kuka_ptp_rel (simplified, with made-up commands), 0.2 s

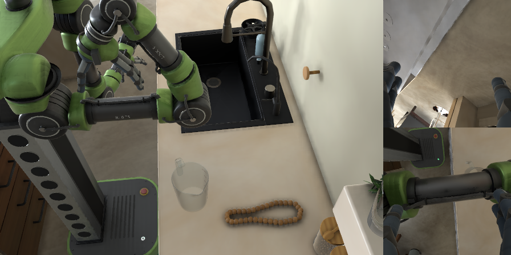R joints -1 79 129 -1 113 1, 263 -216 1375, 0 0 -100, 100 0 0, 126, tips 0 -75 146, 12 74 147, -12 74 147. L joints 70 -9 110 -24 -108 -37, 167 581 739, 14 41 -90, -81 -48 -34, 126, tips 0 75 145, 12 -74 147, -12 -74 147. Torso joints 571. Camera 461 -887 1979, -1 64 -77, 100 -7 -7

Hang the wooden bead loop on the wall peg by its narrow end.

R: PTP_REL {A1 -0.13, A2 -0.08, A3 0.01, A4 -0.09, A5 0.07, A6 0.06}
L: PTP_REL {A1 -0.09, A2 0.08, A3 -0.12, A4 0.01, A5 0.00, A6 0.10}
SET_torso({t1 18.0})
